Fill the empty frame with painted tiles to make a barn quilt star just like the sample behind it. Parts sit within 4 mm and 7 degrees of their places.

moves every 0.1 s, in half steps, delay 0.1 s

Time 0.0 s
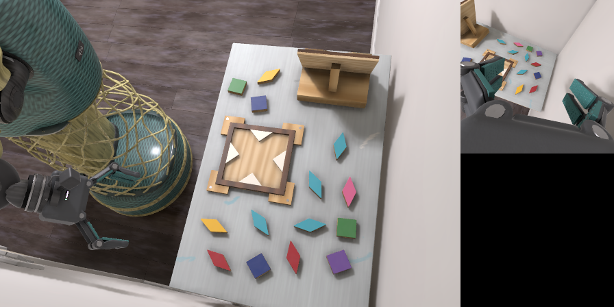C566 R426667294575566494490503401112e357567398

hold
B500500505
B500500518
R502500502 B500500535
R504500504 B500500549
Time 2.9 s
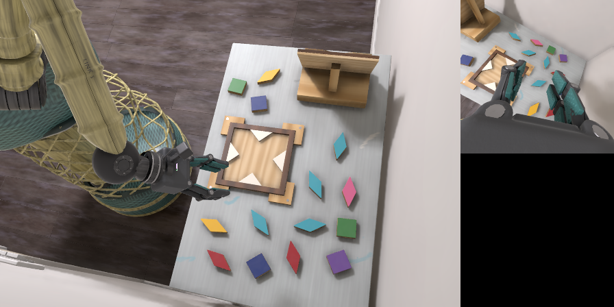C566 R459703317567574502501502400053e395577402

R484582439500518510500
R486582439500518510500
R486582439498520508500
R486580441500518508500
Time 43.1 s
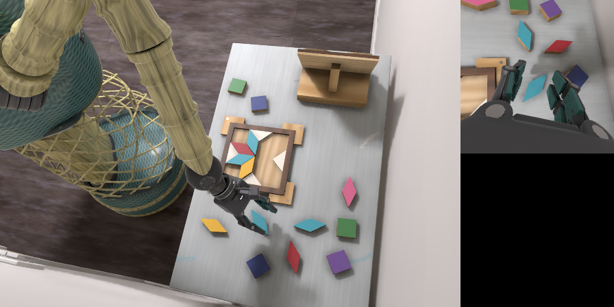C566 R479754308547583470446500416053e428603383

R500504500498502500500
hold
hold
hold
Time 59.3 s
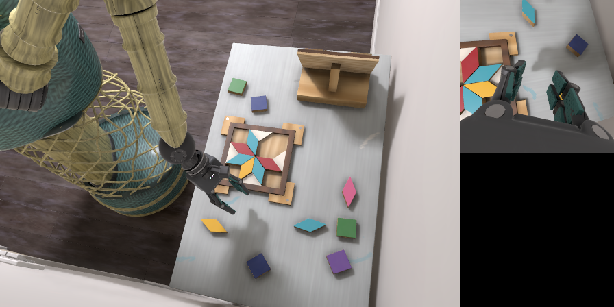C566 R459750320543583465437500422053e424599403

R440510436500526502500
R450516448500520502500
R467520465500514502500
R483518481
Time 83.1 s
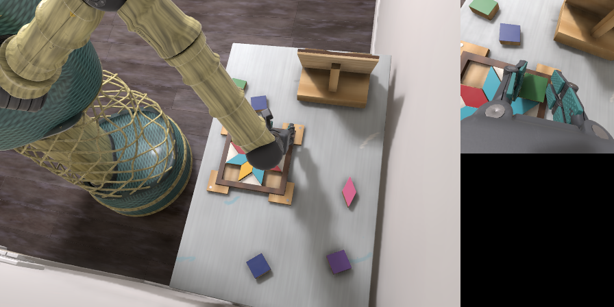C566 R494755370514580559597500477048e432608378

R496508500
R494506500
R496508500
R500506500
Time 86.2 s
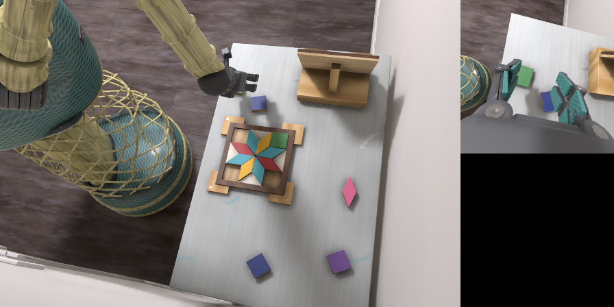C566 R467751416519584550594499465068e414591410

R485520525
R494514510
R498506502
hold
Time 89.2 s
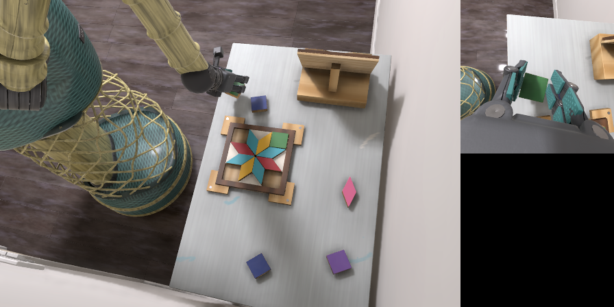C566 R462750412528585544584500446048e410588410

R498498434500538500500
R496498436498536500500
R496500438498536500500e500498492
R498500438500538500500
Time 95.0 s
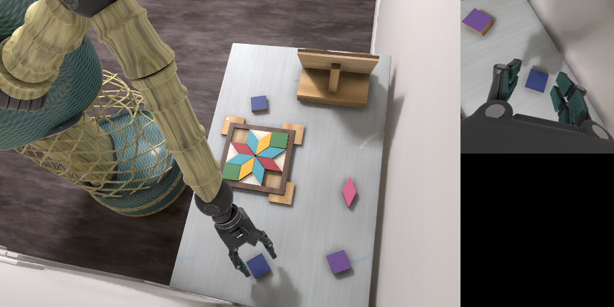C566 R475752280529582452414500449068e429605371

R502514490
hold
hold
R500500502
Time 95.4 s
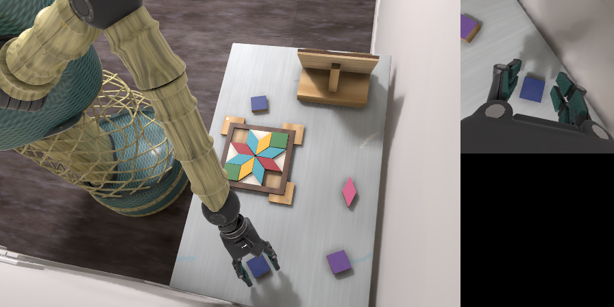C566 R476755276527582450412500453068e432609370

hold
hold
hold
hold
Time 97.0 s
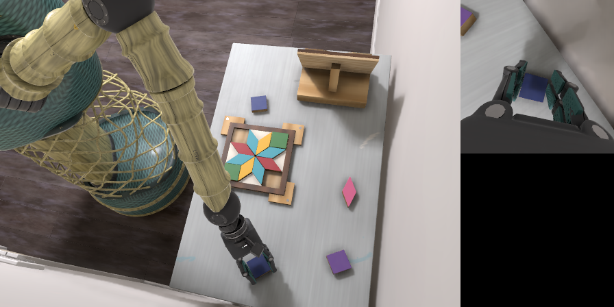C566 R476760277527582449412500452048e435614371

R503452528500488500500
R510448554500478498500
R515462573500472500500
R517482583500468500500
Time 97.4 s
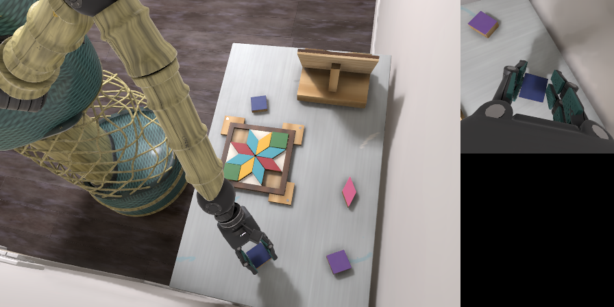C566 R478750285533581453418500443048e429605373

R517496583500466500500
R517498579500466500500e483480513
R515498577502466500500e482480503
R515500577502466500500e484482505
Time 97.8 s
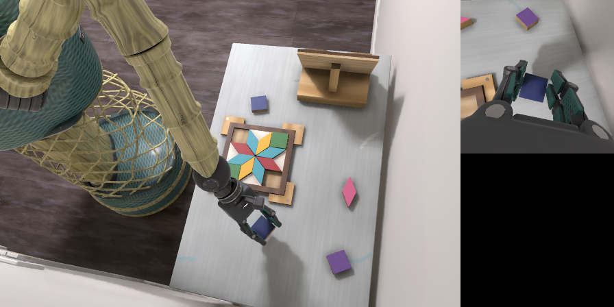C566 R481749303544581462435499424048e425600380

R517500579500466500500e486484505
R517500581500466500500e486486505
R517500583502466500500e490488510
R517502585502466500500e492492512
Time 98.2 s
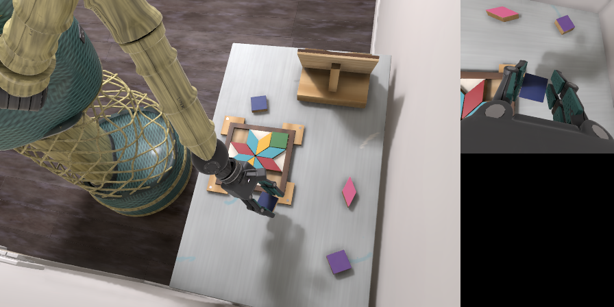C566 R485749320552582474457499410048e422597383

R515508579500470500500e497498516
R514514567500478500500
R508516544502486500500
R503516522
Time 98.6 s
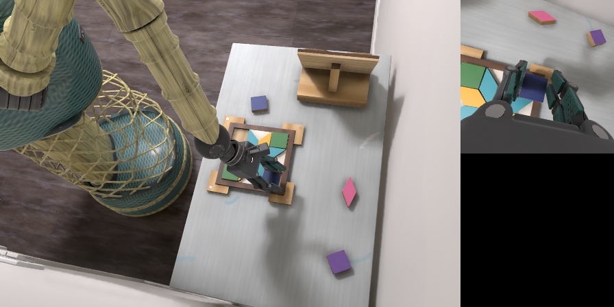C566 R488751336556582485475499403048e422597388

R500512506
R500504502500498500500
hold
R500498500
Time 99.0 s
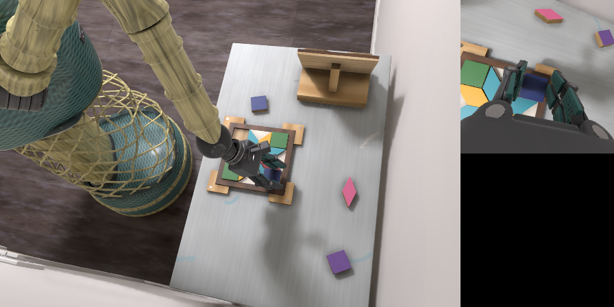C566 R488753337556582487478500403048e424598389

R500500500
hold
hold
hold
R500500502
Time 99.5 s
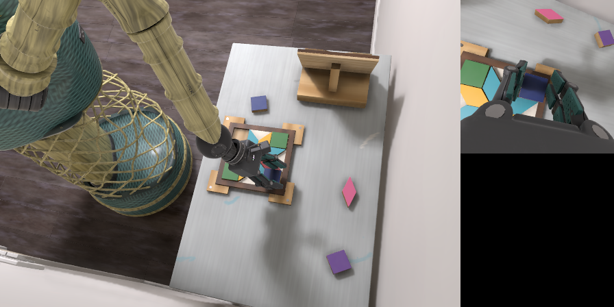C566 R488753337556582487478500403048e424598389

R502504502
R502506502
R500508502
R498508504
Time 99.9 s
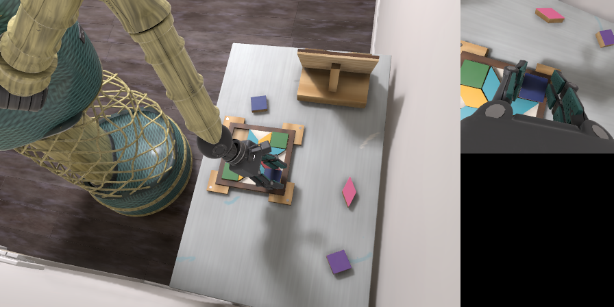C566 R489755338556582487477500403048e425599389

R498508506
R498510506
R500510504
R500508502
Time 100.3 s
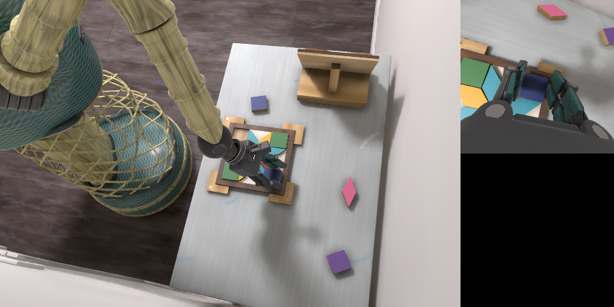C566 R488757339556582487477500403048e426601391

hold
hold
R500500500
hold
hold
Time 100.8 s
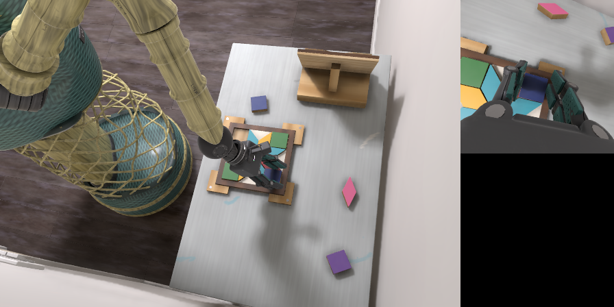C566 R489758339556582487477500403048e427602392

hold
R498498500500500500510
R498498500500500500507
R500500500
hold
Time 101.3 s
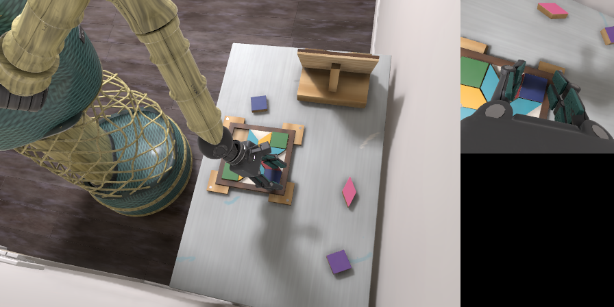C566 R488758339556582487477500403056e427602392

R500496502
R500482502
R498468510
R495462540500496500500e465464515
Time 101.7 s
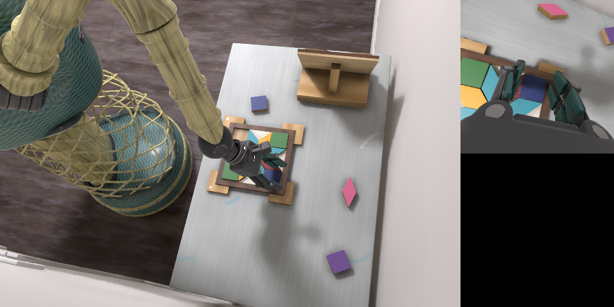C566 R489756339556582487477500403056e426601391

R491464572500492500512
R493478594500490502500
R492492604500488502500
R492500602500486502500e480492561
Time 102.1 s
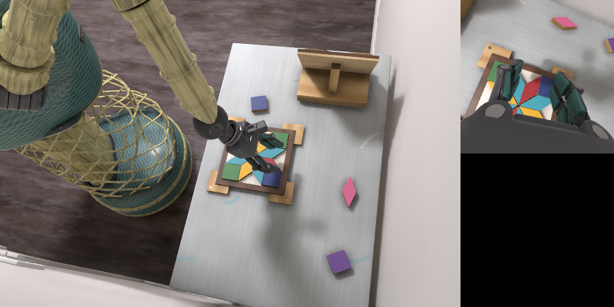C566 R487749353556582490482500402067e419595400

R492502602502486502500
R490502602502486502500
R490502604500486504500
R490504606500486504500e476498555
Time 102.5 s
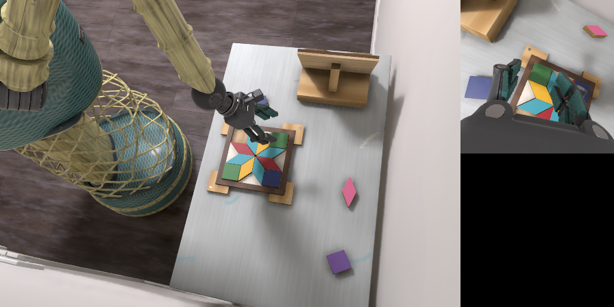C566 R486750375556583496492500400068e415594415

R490506602502488502500e478500551
R493512588502490502500e484508551
R493518572502492502500e492514548
R496520548502494500500e503516532
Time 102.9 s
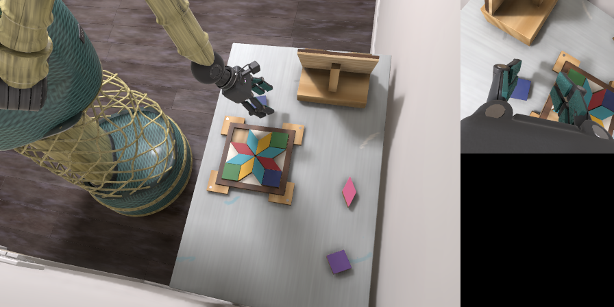C566 R484751397554584500501499400068e410595429

R499520522e509516516
R500512506500498500500
hold
hold
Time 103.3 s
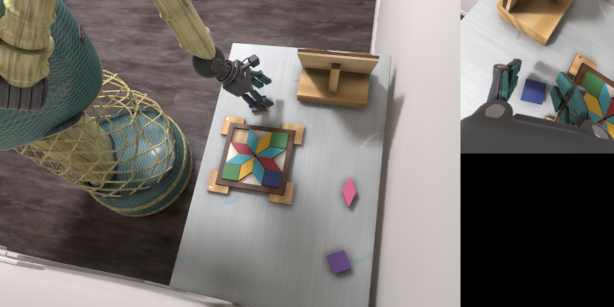C566 R483755403554584502504500400068e411598435

R498500500
R500502500
hold
hold
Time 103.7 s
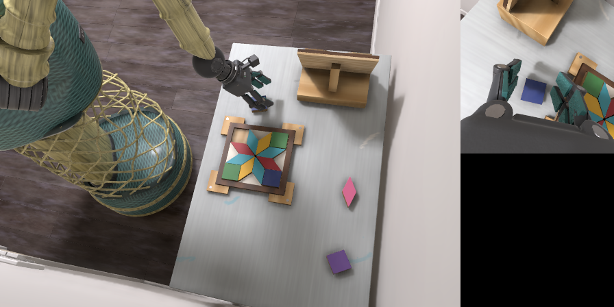C566 R483755403554584502504500400067e411598435

hold
R492512496
R486524491
R488524494
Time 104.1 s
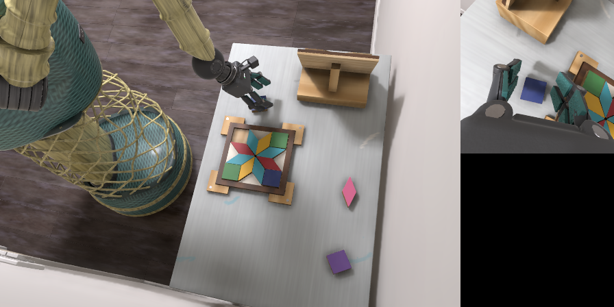C566 R482757403554584502504500400067e411599435

R496516496500502500489
R498508500
R498504500500500500476
R500502500
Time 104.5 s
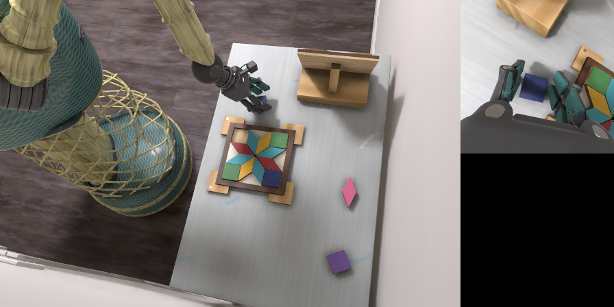C566 R481760402554584502504500400053e414603438

R502500500
hold
hold
R500500500500500500490
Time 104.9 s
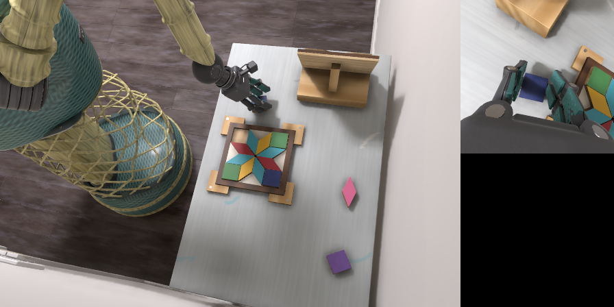C566 R481760402554584502504500400049e414603438

hold
R500498500
R500482500
R496464494500502500500
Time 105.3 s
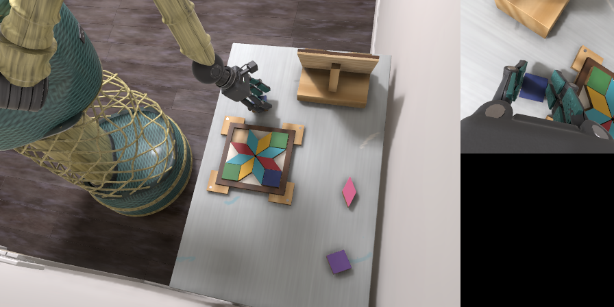C566 R481760402554584502504500400048e414603438

R483450471500510500500
R468450443500518500500e465452465
R457468422500524500500e479468467
R451488414500526500500e497488480
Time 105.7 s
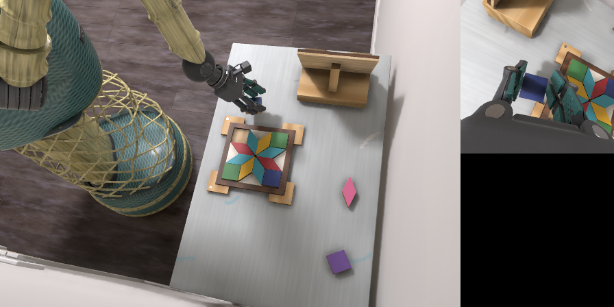C566 R477750393554584497494500400048e407594432

R455504418500522500500e510504488
R463512431500518500500e520512495
R474518453498512500500e522518501
R487518477498506500500e520520507
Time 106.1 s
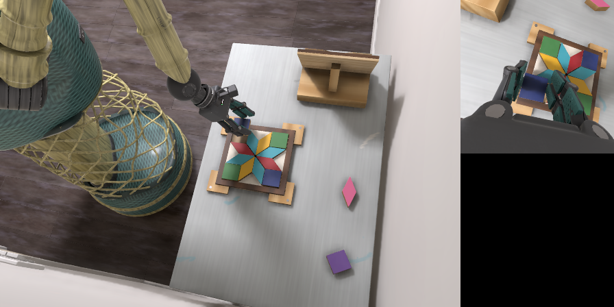C566 R467751377553584489479501402048e409593428

R494512492e512514508
R498504500e506506504
R500502500e502502502
Re502502502
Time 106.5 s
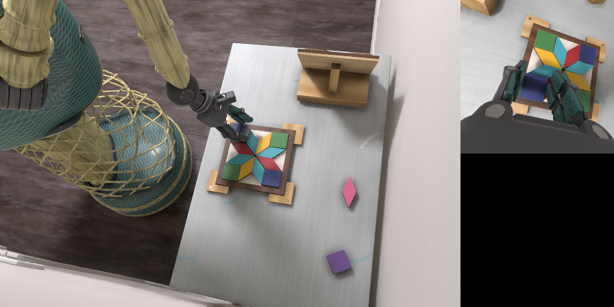C566 R466753375553584488477500403048e412596429

hold
R500498502
hold
hold
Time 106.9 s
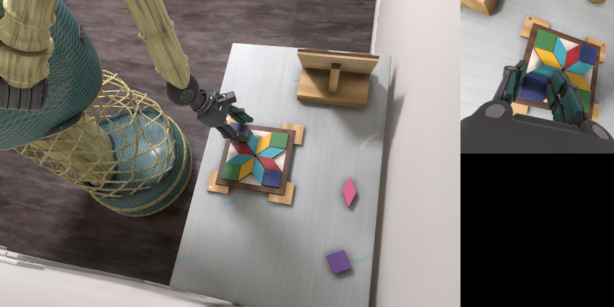C566 R466754375553584488477500403048e412596429

hold
R498502500500502500500
R496504500
R496506502
R498508502
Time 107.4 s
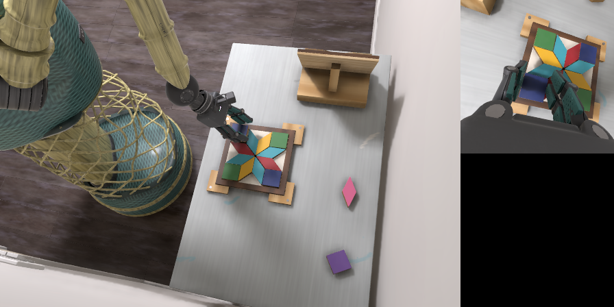C566 R466754375553584487477500403048e412597429

R500510498
R504510496
R502510498
R500508500
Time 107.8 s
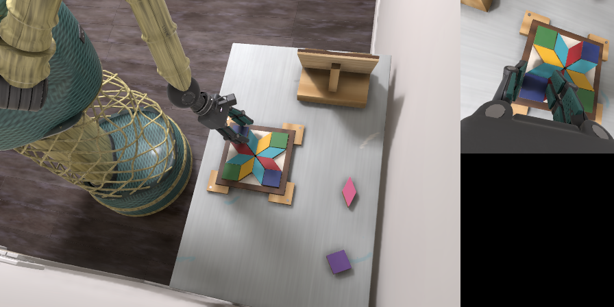C566 R466756374553584487477500403048e414599430

R500504500
hold
R500500502
R498500502
R498500502
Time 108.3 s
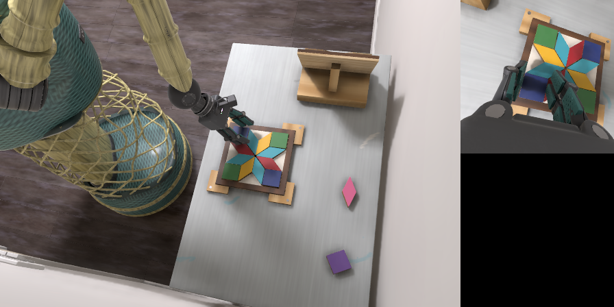C566 R466757375553584487477500403048e415600431

hold
hold
R500500500500500500510
R500500500500500500507
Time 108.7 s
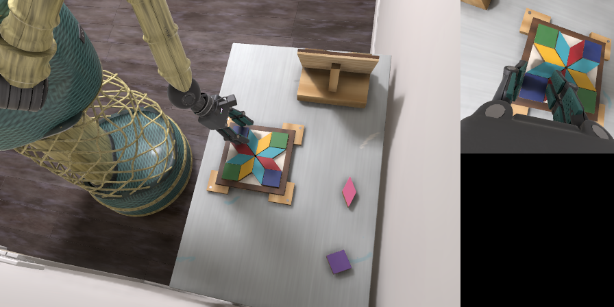C566 R466757375553584487477500403048e415600431

hold
hold
R500490500
R500474500
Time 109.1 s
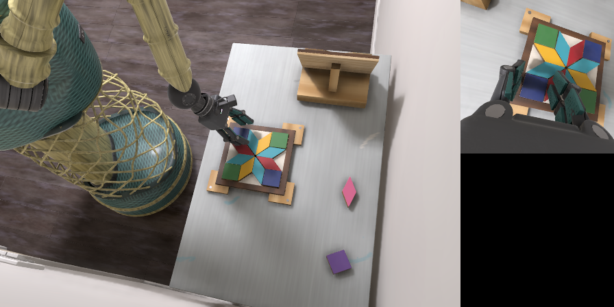C566 R466758375553584487477500403056e415600431

R500452498
R500428492e438430456
R505414484500500500540e424418435
R509410476500500500540e419418423
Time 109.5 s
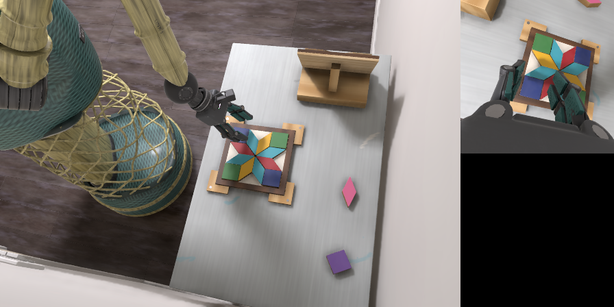C566 R466747374553584487477500403056e407591426

R511416472500500500540
R511426472500500502536
R509442478
R507460484
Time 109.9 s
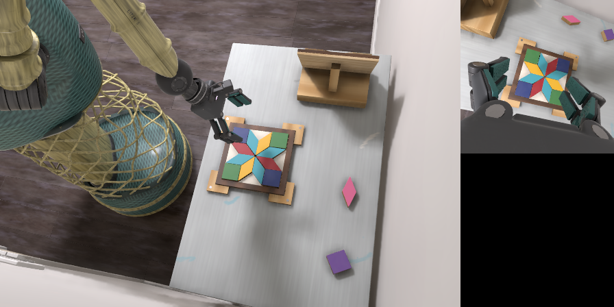C566 R468729368553584487477500403108e390575408

R504478492
hold
hold
hold
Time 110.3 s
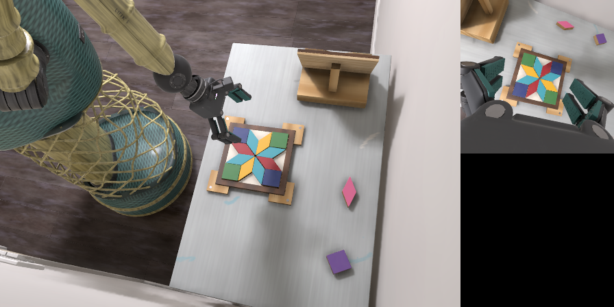C566 R469724366552584488477500403112e384571401

R500498500
hold
hold
hold
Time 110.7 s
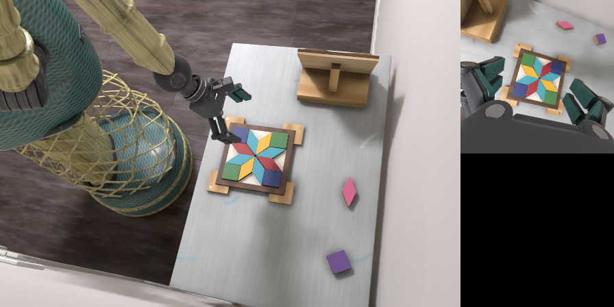C566 R469723366552584487477500403112e384571401

R500500502
hold
hold
hold
hold
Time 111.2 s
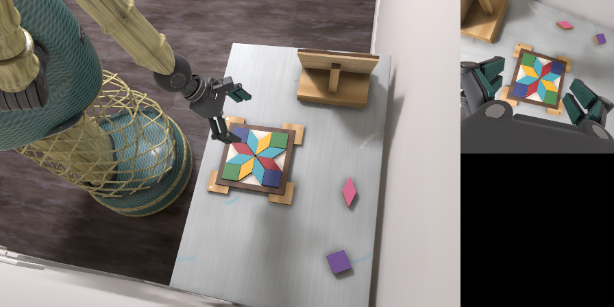C566 R469723366552584487477500403112e384571401

hold
hold
hold
hold
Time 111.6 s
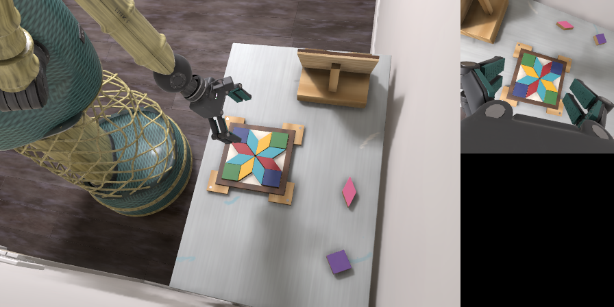C566 R469723366552584487477500403112e384571401

done
